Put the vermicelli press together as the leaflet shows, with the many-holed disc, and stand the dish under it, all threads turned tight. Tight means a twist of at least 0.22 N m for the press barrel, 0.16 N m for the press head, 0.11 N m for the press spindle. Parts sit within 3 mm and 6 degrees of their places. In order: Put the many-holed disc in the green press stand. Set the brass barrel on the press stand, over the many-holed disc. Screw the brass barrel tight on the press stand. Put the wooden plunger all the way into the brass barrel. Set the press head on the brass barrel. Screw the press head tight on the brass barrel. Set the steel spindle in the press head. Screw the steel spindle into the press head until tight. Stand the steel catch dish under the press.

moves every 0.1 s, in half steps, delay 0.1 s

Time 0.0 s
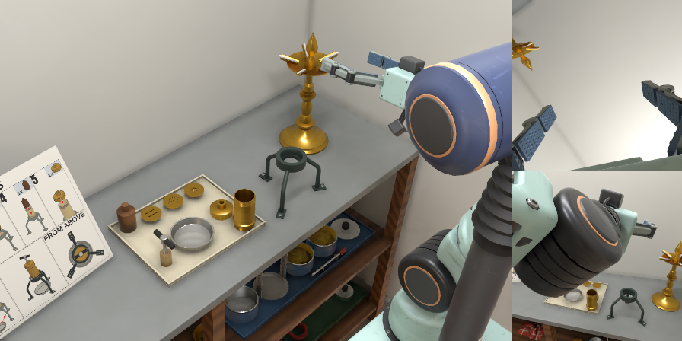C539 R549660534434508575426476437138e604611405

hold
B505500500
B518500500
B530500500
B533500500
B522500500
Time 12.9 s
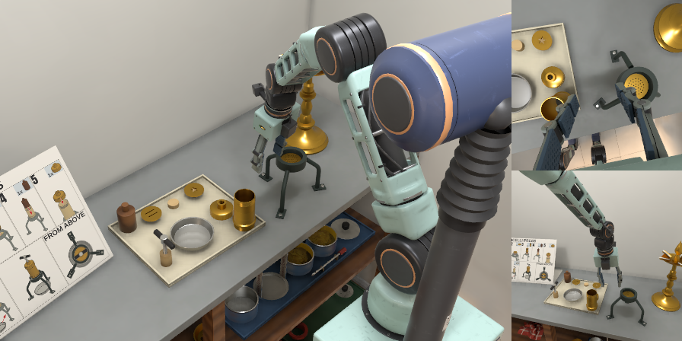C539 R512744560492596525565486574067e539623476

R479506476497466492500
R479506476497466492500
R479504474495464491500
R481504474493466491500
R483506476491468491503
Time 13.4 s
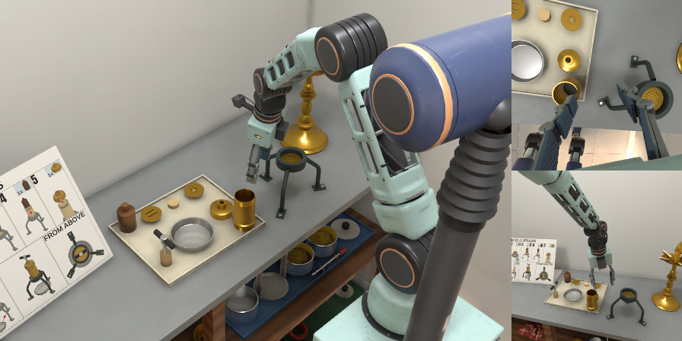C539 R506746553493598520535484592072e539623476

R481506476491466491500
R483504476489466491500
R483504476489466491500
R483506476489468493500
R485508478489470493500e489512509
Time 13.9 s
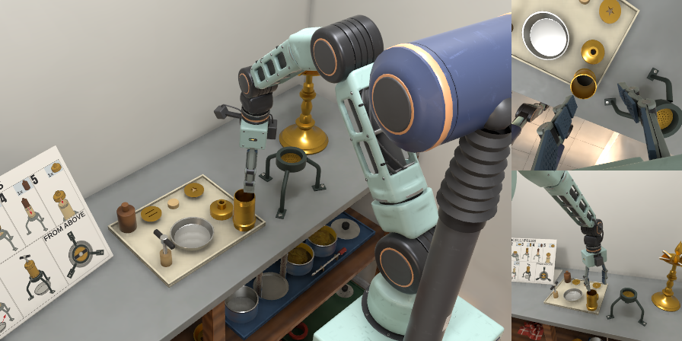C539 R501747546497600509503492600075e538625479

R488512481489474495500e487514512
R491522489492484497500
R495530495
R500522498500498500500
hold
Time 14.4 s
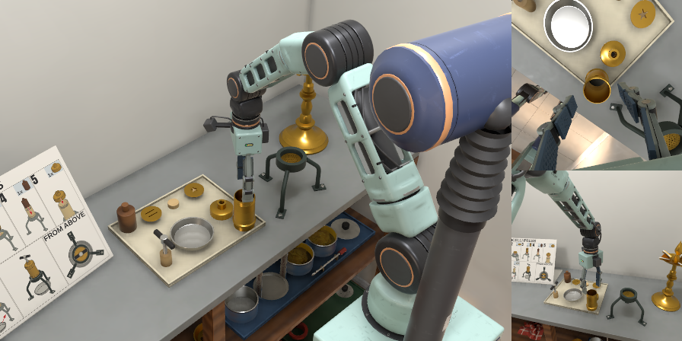C539 R498752542500600500484500599075e535629482

R500500500
hold
R500504500500500500497
R500520500
R500538500498500500496
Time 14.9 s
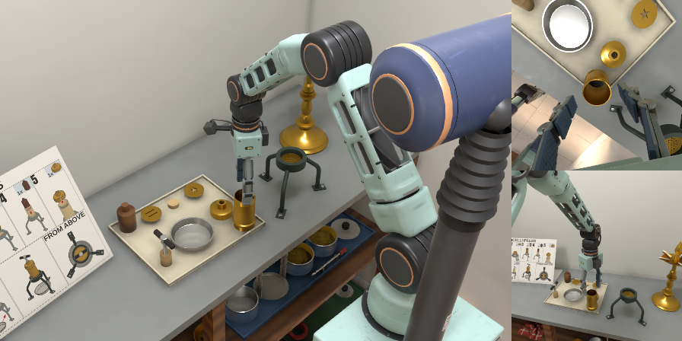C539 R498753542500600501484499599075e534629483

R500548502
R500548502
R500540500500502500500
R502530500
R500514502
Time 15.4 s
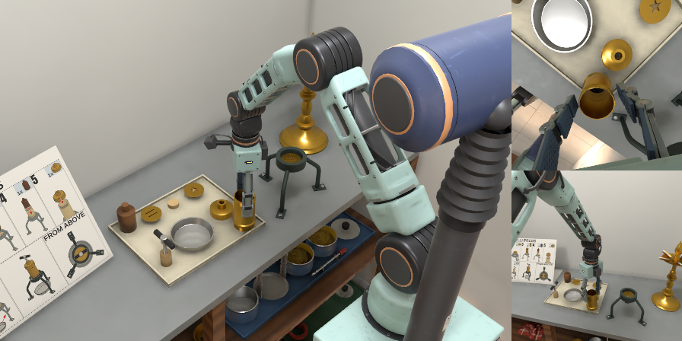C539 R498765542500600499484501599071e532635488

hold
hold
R500500500500500500471
hold
hold
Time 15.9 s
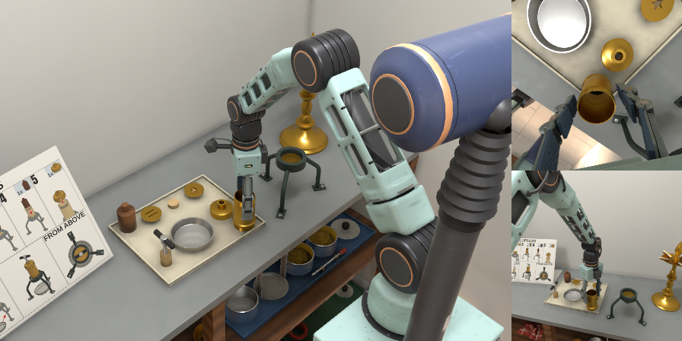C539 R498767543500600500484500599069e531635488

hold
hold
hold
hold
hold
R500472500
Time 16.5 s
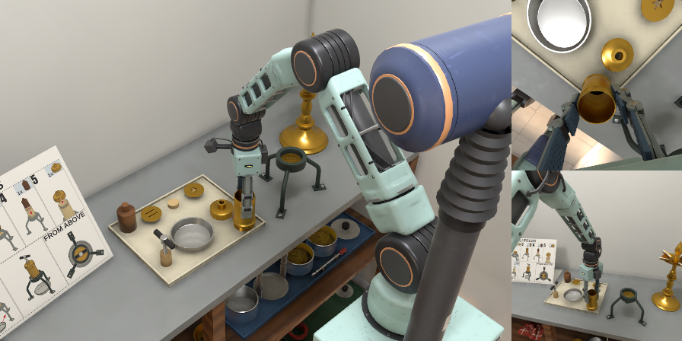C539 R498767542500600500484500599053e531636488

R502442502500498500500
R510416513502488500500
R517404522500478500500
R520402532500470500500
R525406535500468500500
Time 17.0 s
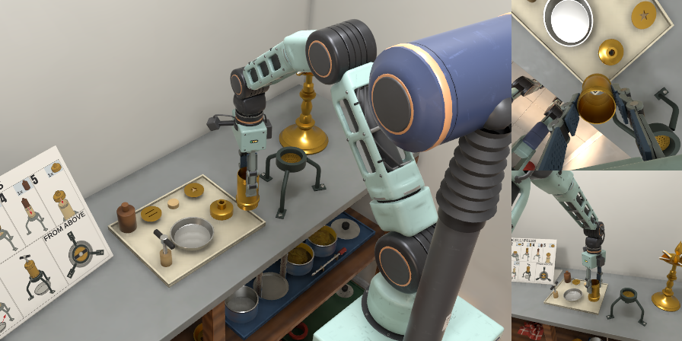C539 R501748546500600500473500596053e537629484

R527416535500466502500
R529428537500464502500
R529448535500464500500
R527462535500466500500
R529476535500466500500
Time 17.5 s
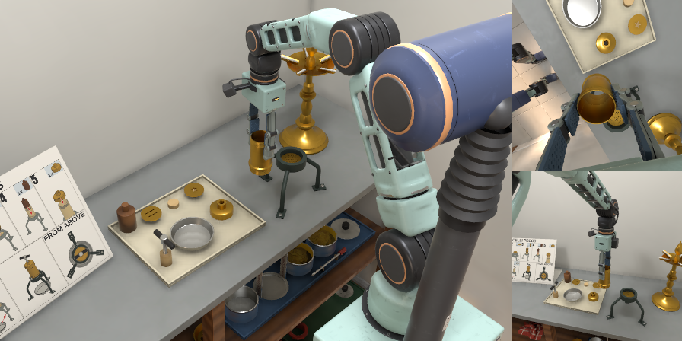C539 R508730556500600499443500582053e546625484

R533484536502464500500
R533490536502464500500
R533492534500464500500
R532496532500466500500
R535500534502464500500
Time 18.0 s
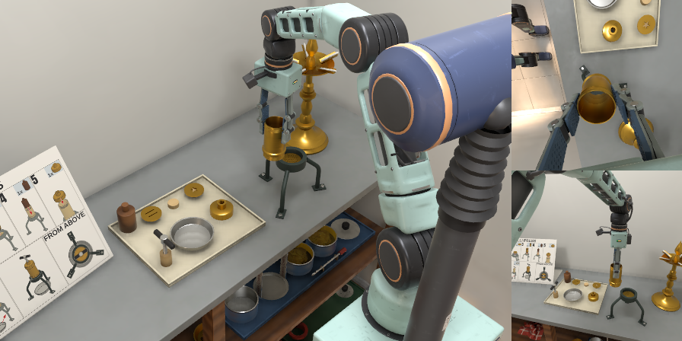C539 R517727565500600499419501558053e550627489

R534506532500464500500
R532508530500466502500
R534512530500468500500
R532512526502472500500
R520520516502482500500
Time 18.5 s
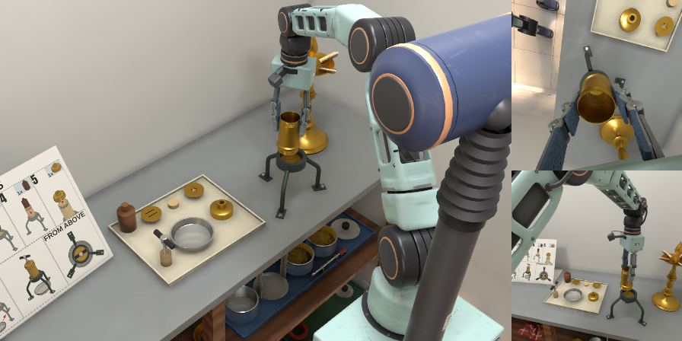C539 R526729574500600499404501529053e556631495

R509524509500490500500
R502516504500496500500
hold
R500496498
hold
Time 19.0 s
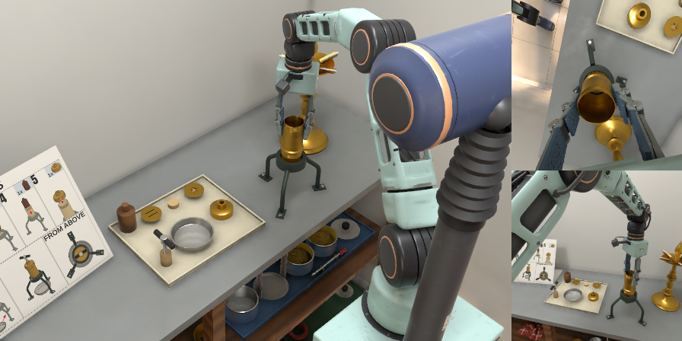C539 R528734576500600500403500523053e557633498

hold
R500500498
R502504498
R502508498e492504501
R500508500e492504501
R500508500
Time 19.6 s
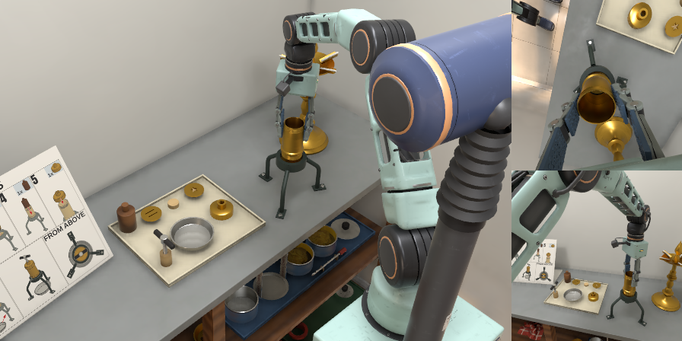C539 R528735575500600500403500523053e556634498

R500508500
R500508500
R500506500
R502508500
R500498500
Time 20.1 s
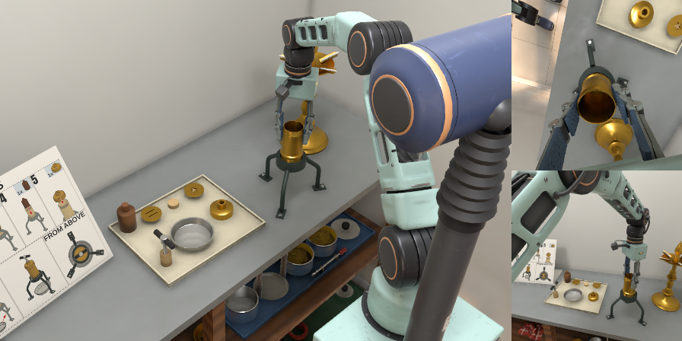C539 R528738575500600500403500523053e556634499

hold
hold
hold
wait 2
R502498500500546500500
R502498500500592500500
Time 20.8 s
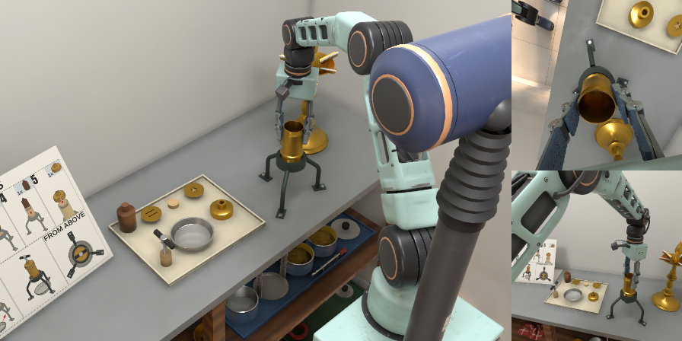C539 R528738575500600500403500523053e556634499

R502498500500610500500
R502498498500610500500
R502498498500610498500
R502498498500610498500
R502498498500610498500
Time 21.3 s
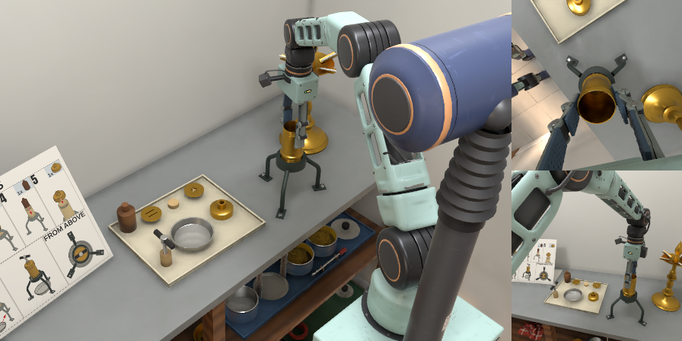C539 R528738576500600500463500593053e550634497

R502498498498612500500
R502498498498612500500
R502498498498610498500e467508494
R500498498498610498500
R500498498498610498500
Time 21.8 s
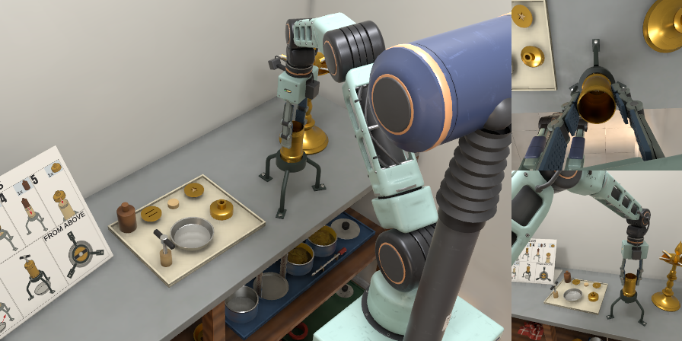C539 R528738576499600501562500578053e543635494

R500498498498610500500
R500498498498610500500
R500498498500610500500
R500498498500610500500
R500498498498610498500e467516494
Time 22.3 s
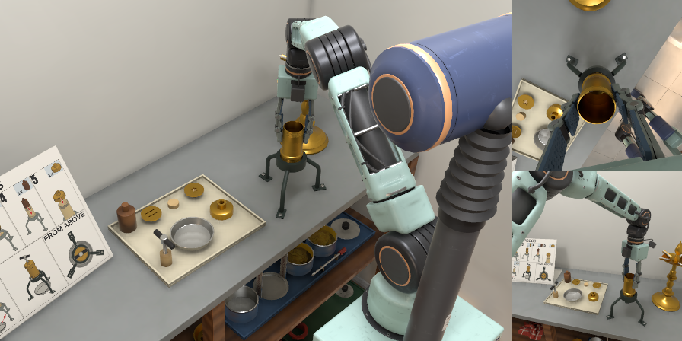C539 R528738576500600500599501485053e536637493

R500498498498610498500
R500498498500612498500
R500498498500608498500
R500498498498610498500
R500498498498610500500
